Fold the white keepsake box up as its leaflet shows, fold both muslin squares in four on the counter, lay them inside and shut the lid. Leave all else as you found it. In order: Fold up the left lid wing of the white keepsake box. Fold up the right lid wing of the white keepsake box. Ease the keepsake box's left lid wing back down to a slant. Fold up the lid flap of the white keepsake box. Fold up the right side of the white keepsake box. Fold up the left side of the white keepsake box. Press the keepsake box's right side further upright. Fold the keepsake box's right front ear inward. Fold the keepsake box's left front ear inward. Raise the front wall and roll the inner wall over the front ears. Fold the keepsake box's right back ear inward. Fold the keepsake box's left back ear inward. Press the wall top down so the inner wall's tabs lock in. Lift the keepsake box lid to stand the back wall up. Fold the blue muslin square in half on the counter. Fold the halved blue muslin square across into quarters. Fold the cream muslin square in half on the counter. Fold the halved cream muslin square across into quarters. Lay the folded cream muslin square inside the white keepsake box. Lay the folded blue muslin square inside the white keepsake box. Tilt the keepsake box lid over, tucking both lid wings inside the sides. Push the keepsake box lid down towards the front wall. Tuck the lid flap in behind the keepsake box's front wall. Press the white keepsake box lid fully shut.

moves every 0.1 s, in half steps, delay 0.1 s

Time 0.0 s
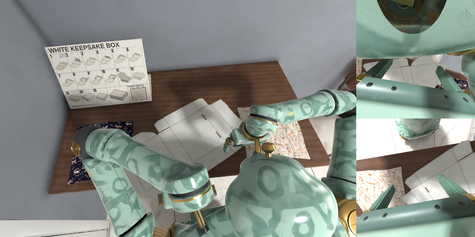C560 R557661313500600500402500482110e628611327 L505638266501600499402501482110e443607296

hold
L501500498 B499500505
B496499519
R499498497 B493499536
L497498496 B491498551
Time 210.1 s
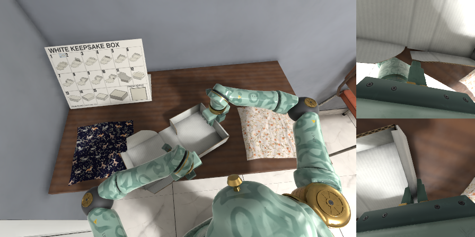C560 R537687354500600500585500553009e608635339 L509682297518598511583479552000e436651265

L499526502
L499514502
hold
hold
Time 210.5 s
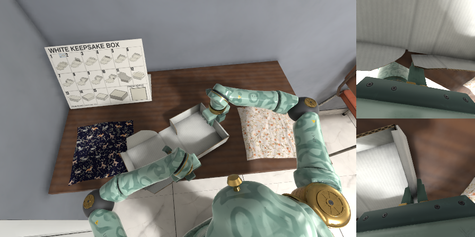C560 R537687354500600500585500553009e608635339 L509687297518598511583479552000e435655264

hold
L497500505
L496500513
L491502518
L489502522
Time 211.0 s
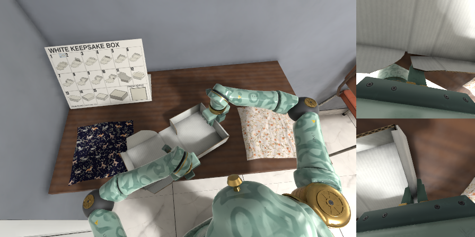C560 R537687354500600500585500553009e608635339 L508687299518598511583479552000e435654264

L486500524
L484500523
L484500523
L488500525
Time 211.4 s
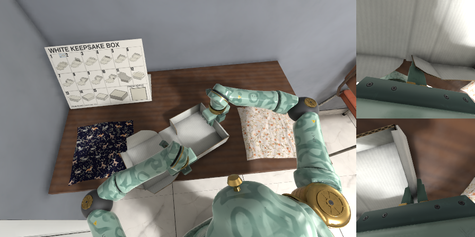C560 R537687354500600500585500553009e608635339 L505687303518598511583479551000e435654263

L491500527
L495500529
L499500529
L504500529
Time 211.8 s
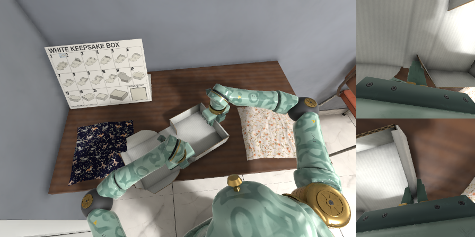C560 R537687354500600500585500553009e608635339 L503687309518598511583479552000e435653264

L509500527
L509502527
L513502524
L515500523
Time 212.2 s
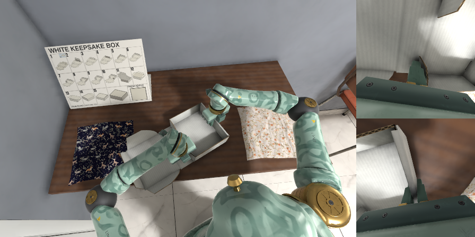C560 R537687354500600500585500553009e608635339 L505687314518598511583479552000e438652267

L519500520
L522500520
L523500516
L524500514
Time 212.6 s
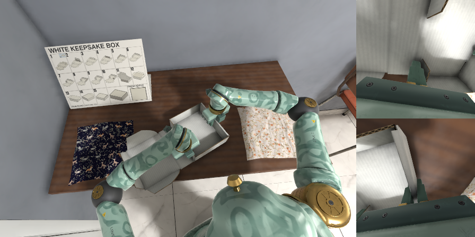C560 R537687354500600500585500553009e608635339 L509687318518598511583479552000e442651270

L526500511
L526500506
L526500502
L525500499
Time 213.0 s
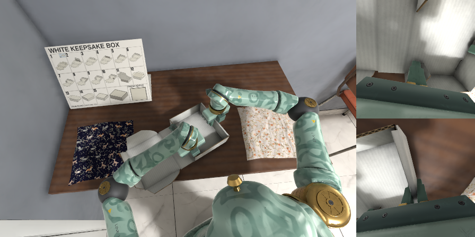C560 R537687354500600500585500553009e608635339 L514687320518598511583479552000e447650273

L521500497
L514500498
L507500499
L504502500
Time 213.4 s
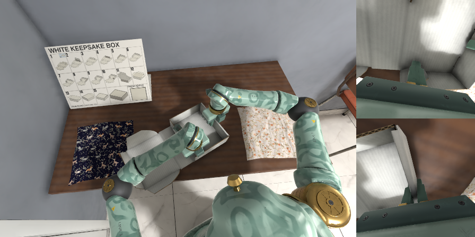C560 R537687354500600500585500553009e608635339 L518687319518598511583479552000e450650274

hold
hold
L500500500
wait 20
L492500503
